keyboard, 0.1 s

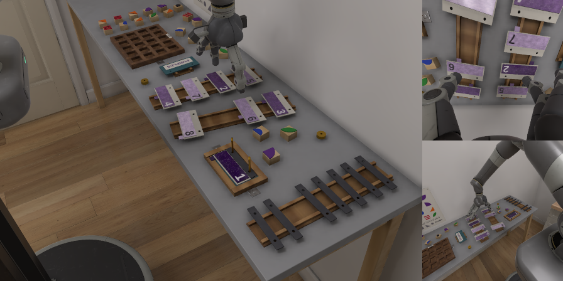R 3 619 1007, 1 100 2, -42 -1 91, 134, tips 0 -80 176, 30 124 157, 0 77 179, -30 125 157. Camera 723, -4 66 75, 100 7 0

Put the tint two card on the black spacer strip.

> a2 f3 w23
